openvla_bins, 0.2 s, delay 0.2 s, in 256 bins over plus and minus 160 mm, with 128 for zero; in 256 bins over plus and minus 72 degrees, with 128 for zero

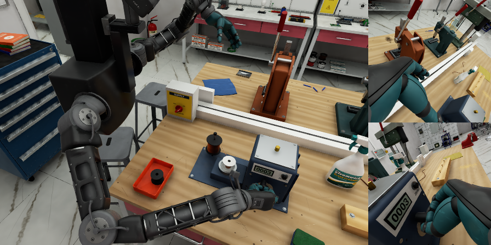R 282 234 819, 32 -7 95, 92 26 -29, 9, tips 15 26 125, 20 32 101, 4 67 125, -11 47 116. L 186 -332 938, 23 96 -18, -80 7 -60, 96, tips 15 12 123, 21 -106 124, 4 -106 125, -13 -107 122. Base. Camera 859, 0 -75 -66

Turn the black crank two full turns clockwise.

144 145 134 128 128 128 0 128 130 127 128 128 128 128 128 128 128 125 126 128 128 128 128 128 128 255 128 128 128 128 128 128 128 128 128 128 128 128 128 128 128
